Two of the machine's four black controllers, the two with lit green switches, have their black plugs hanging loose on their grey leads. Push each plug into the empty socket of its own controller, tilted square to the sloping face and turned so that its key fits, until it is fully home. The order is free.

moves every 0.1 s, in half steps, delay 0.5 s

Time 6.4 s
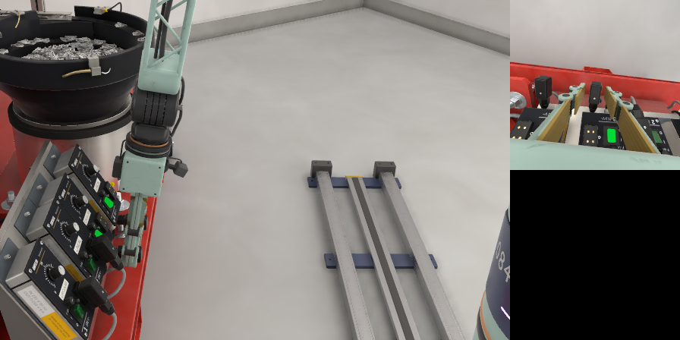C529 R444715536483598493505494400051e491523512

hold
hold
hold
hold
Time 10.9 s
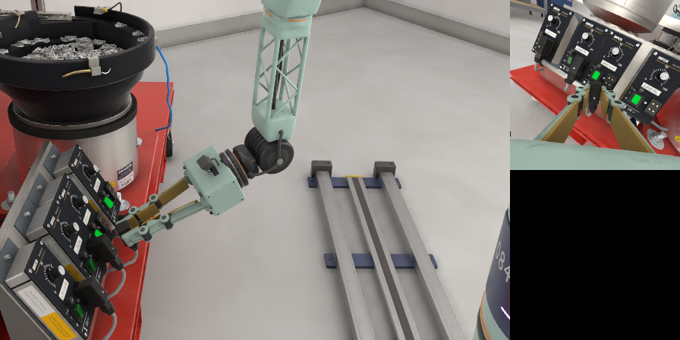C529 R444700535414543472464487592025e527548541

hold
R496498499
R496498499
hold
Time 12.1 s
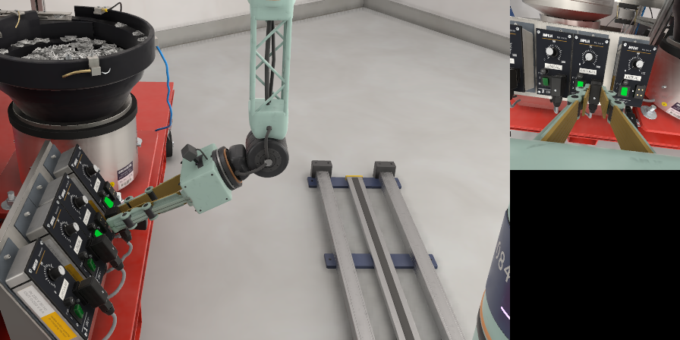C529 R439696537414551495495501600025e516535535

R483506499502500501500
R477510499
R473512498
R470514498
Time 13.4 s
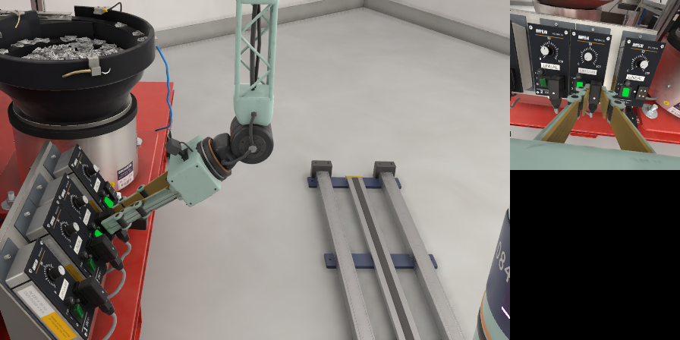C529 R437697537418557495495501600025e513530532

R494498498
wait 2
R496498499500500500526
hold
R498496499
hold
R501498498
R504498498
R517488501
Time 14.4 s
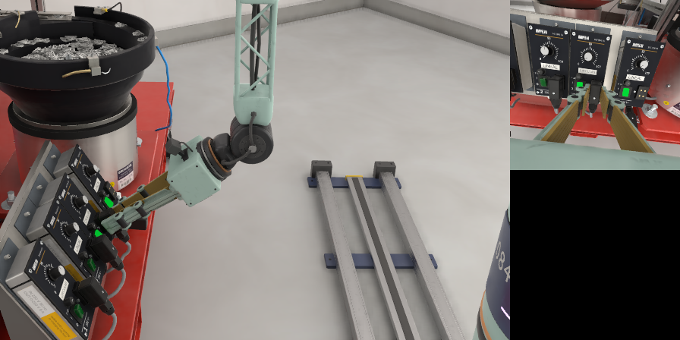C529 R437696537418557495495501600031e513530532

R532478506501498498500
R541472513511482496500
R540474518524464496500
R534480518531454497500
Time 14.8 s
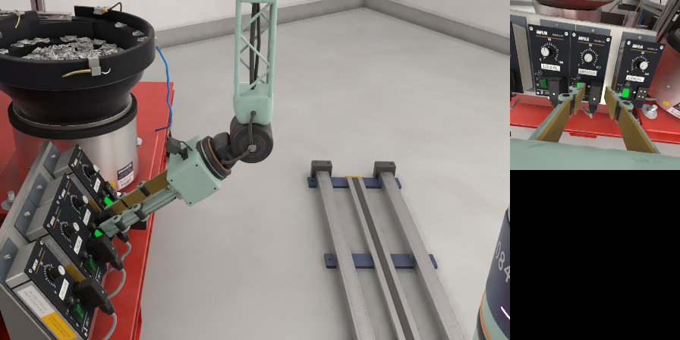C529 R438696537418558495495501600052e513530532

R526484519534450497500
R520488519537448497500
R517492520537450497500
R515494523535452498500
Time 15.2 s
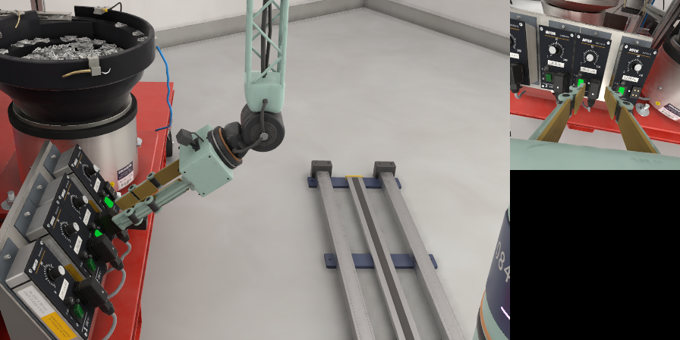C529 R445691539420560491482491598051e519523537

R514494527535452498500
R514496527537452500500
R511498527538452498500
R507502529537452497500
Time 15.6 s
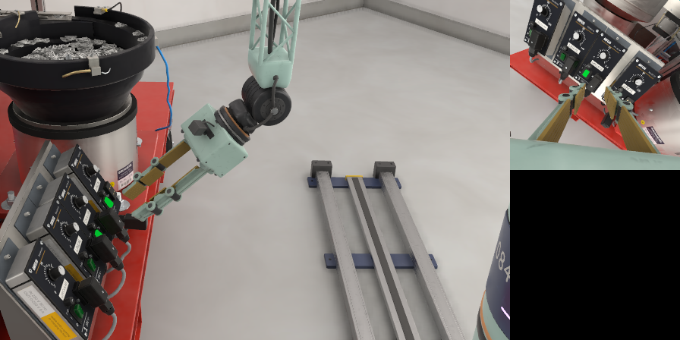C529 R450688543427565479448466579052e525517540

R504502529537452497500
R501504530535452498500
R500504528535452498500
R495506527537452497500
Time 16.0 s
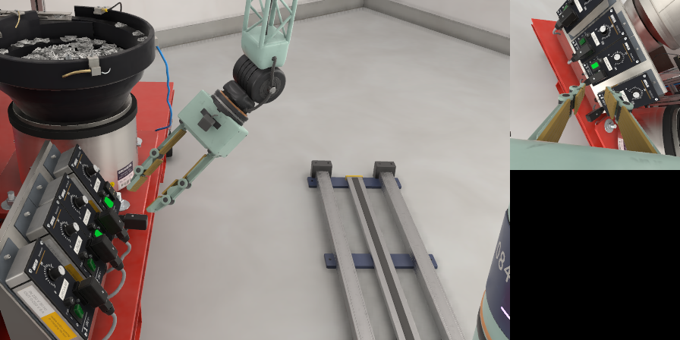C529 R453687550437573472423448536052e527514540

R495506527537452497500
R494510526534452497500
R492512525534452497500
R491512521532450496500
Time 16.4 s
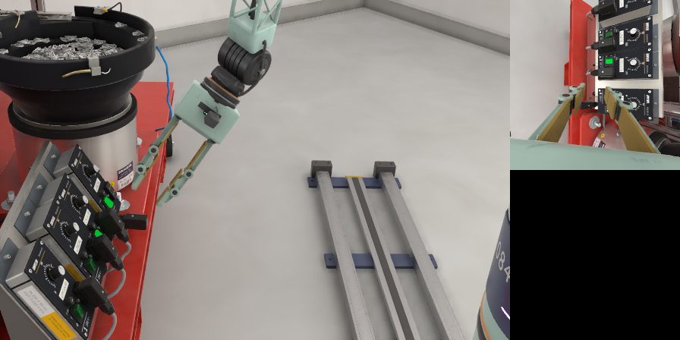C529 R454688556447580471417444496052e524513539

R489510519532450496500
R489512519532450496500
R487514515532450496500
R484516513531448494500
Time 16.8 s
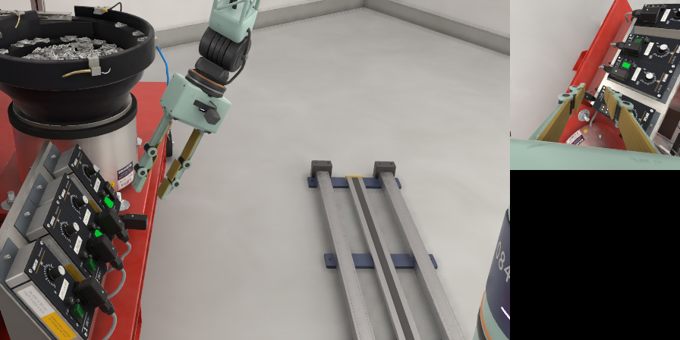C529 R453690562460588475429453447052e520513536

R485516511529448493500
R485514508526452493500
R486512504522456495500
R487512500519462495500
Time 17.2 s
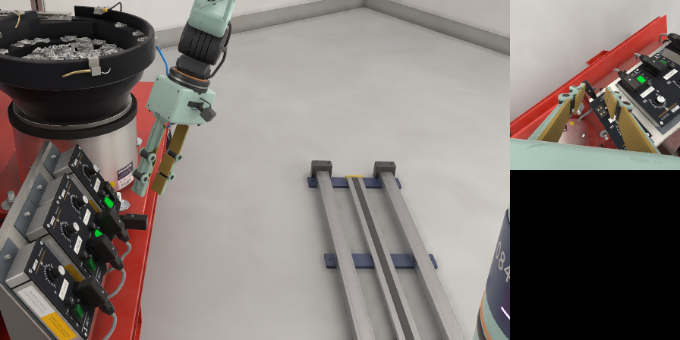C529 R450693566470593481453468418051e513513531

R490510497517470496500
R494506498510482498500
R498502499
hold
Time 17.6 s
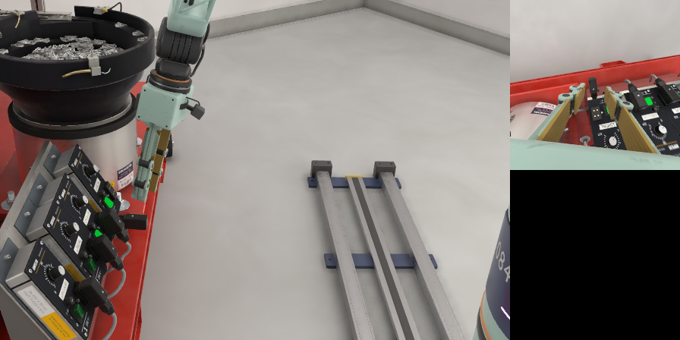C529 R447695568479597489487486402051e507515527

hold
hold
hold
R496532499
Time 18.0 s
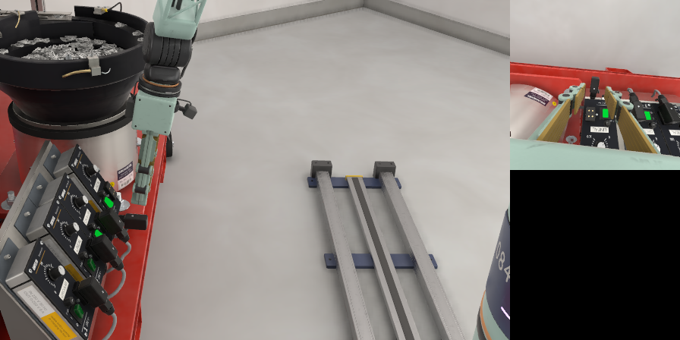C529 R446697568482598494502494400052e504516524

R493562496
R493572496
R491554498
R491548498502502501500
R493542496
R496522499
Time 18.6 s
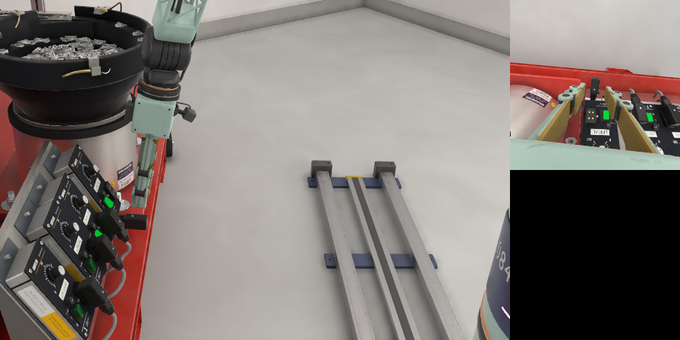C529 R445704568482598493502493400052e503522524

R498506499
R500498500
hold
R500500500500500500460
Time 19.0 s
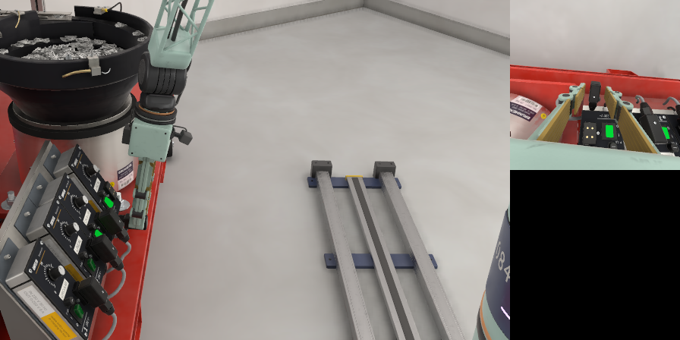C529 R443716567482598493502493400052e502534523

R500500500500500500460
R500500500500500500460
hold
R499500502500500500460
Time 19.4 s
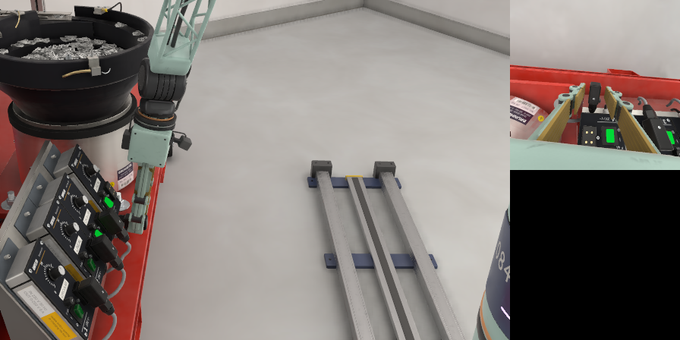C529 R443715567482598494502494400052e502534523

hold
hold
hold
hold
hold
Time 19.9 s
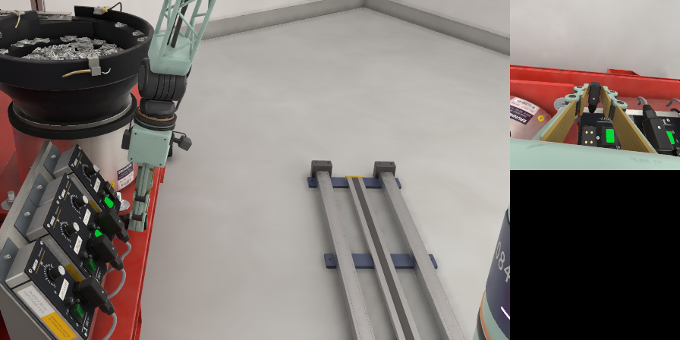C529 R443715567482598494502494400026e502534523

R504502495498512506500
R509502489494522510500
R510502488490528515500
R510502488486530517500
R510502488482534519500
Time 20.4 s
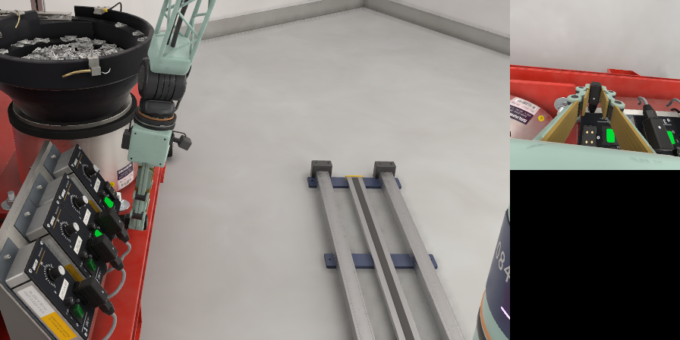C529 R443716567481598493500493400025e502534523

R510504488476536519500
R509502489471536520500
R508500491466534519500
R506498492463532516500
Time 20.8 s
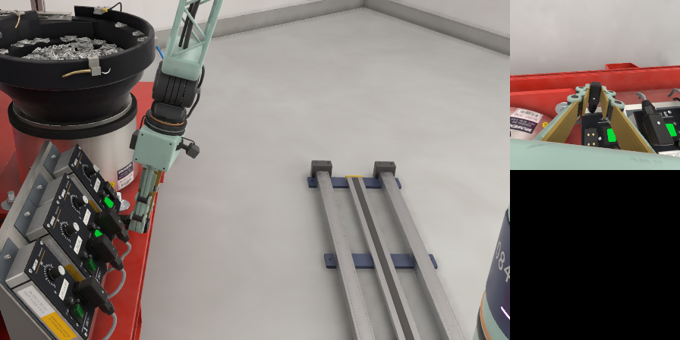C529 R445716565471595493482487402025e506532527

R508494494460530514500
R509494492457528508500
R509492492455526507500
R509490495455526504500
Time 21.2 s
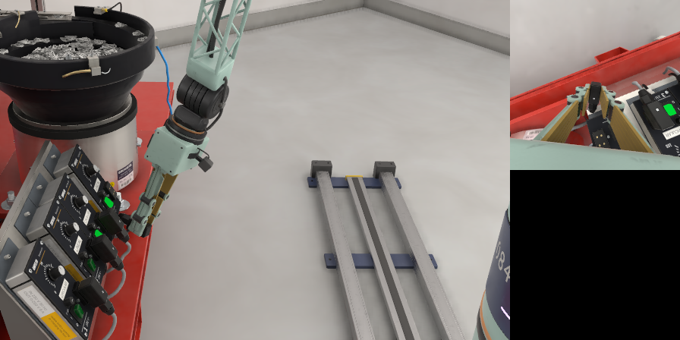C529 R446717562457589485459466415025e513535533

R508488496455526501500
R508486496456526500500
R508484499454526498500
R510484501456526497500
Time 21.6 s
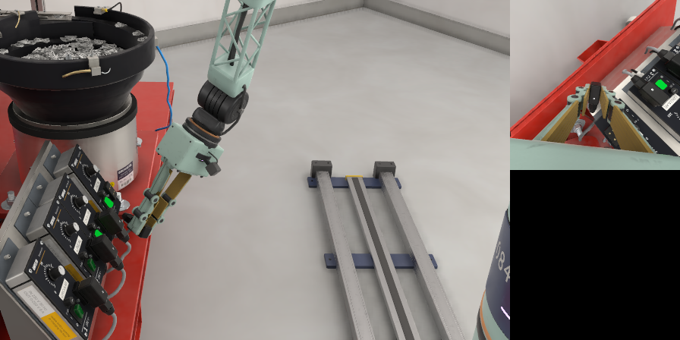C529 R447716561447580471445442440025e522545538

R510482501454524496500
R506478502455526494500
R503482505455528494500
R501482508458528494500
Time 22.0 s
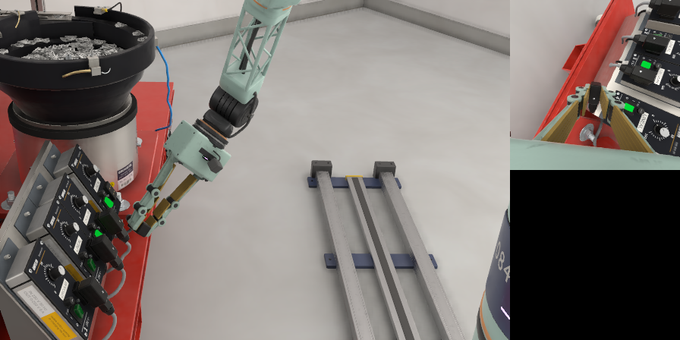C529 R447714560441569458435429474025e529556541

R495488503458528491500
R492488504461530491500
R492486506461530491500
R491488505462532489500
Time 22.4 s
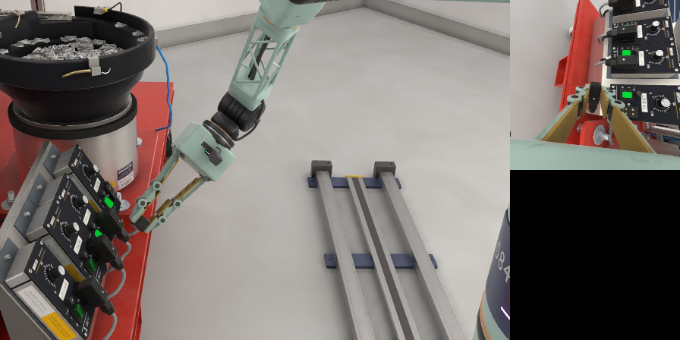C529 R448710561436558450429431511025e535566542

R489488504462532489500
R489486504465534489500
R488484505468536489500
R486482507471538488500
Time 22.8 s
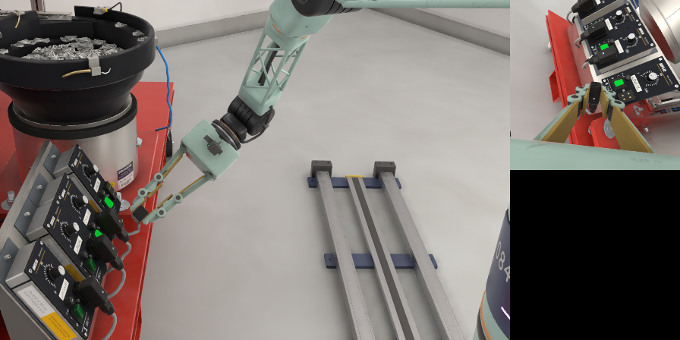C529 R447707563430549449429446545025e539571543

R484482507472538487500
R481480507475540489500
R479478506476542491500
R479478506481542492500
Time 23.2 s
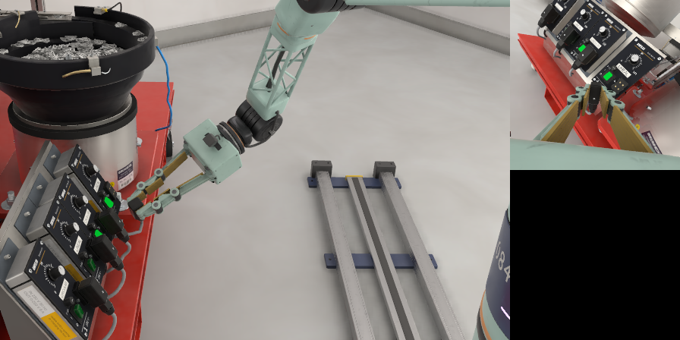C529 R445703565420544459443470577025e540567544

R482478506484540494500
R482482506487534497500
R482484506488528498500
R489490504493518499500
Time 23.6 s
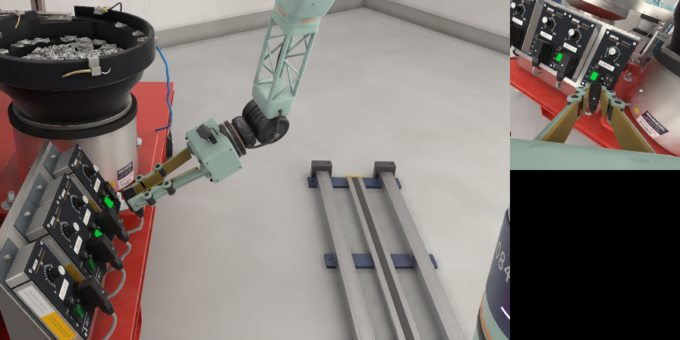C529 R442699567414545477469490595025e537554545

hold
hold
R488502498500500497500
R483502499501502490500
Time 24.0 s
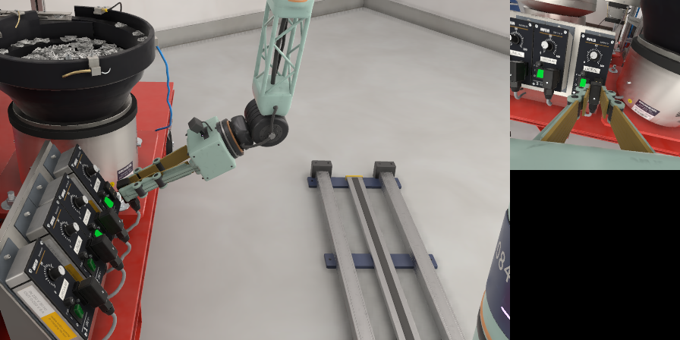C529 R439696568412548492491499600025e531543543

R483502499502502486500
R486500498502502486500
R487500497501500490500
R488502498501500496500
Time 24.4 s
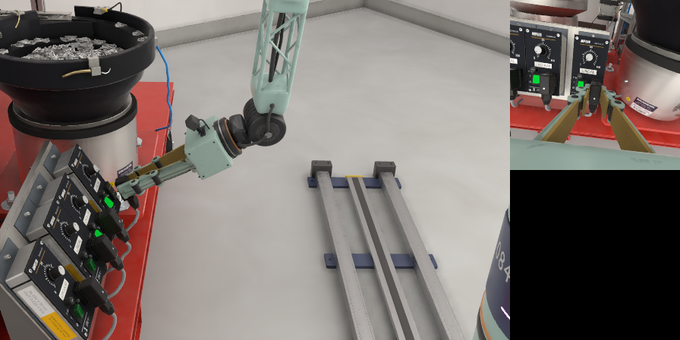C529 R438696569414551494494501600025e529541543

R486504498
R484506497
R480508499
R476512498500500503500
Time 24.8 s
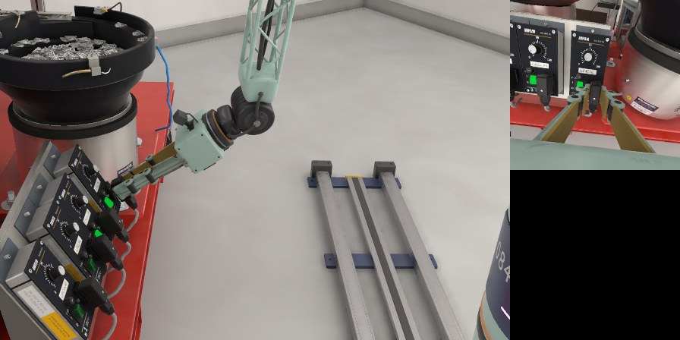C529 R437696568419559495495501600025e525534540

R473516498
R470518498
R469518500
R472516500
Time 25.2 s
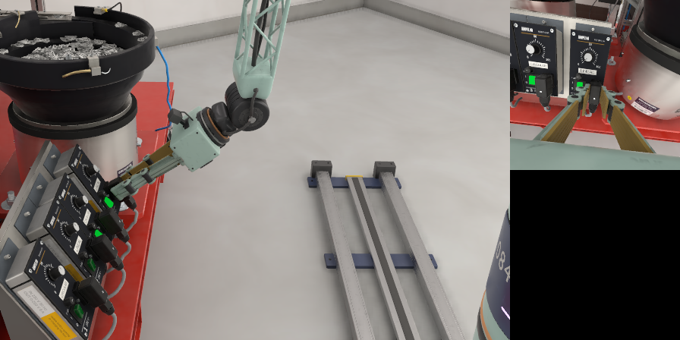C529 R436696569420560495494501600025e524534540

R479512500
R487506500
R493502499
R497498497
R494498498500500500500
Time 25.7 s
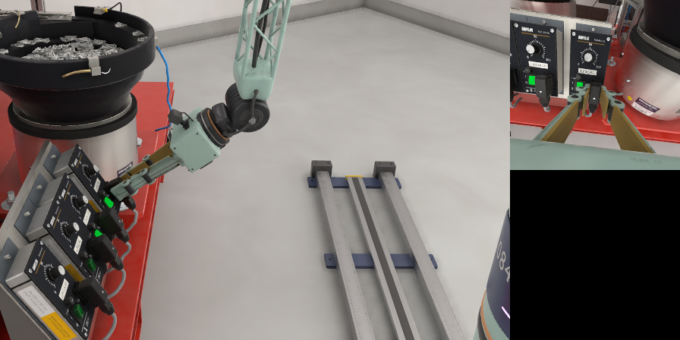C529 R436696568420559495494501600025e524534540

hold
hold
R494498498500500500526
R497498497
R498496499
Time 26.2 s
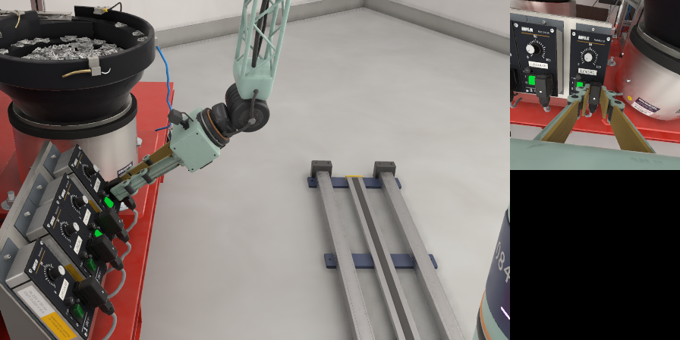C529 R436696568420560495494501600025e524534540

hold
R500498500
R504498501
R514490502
R527478502
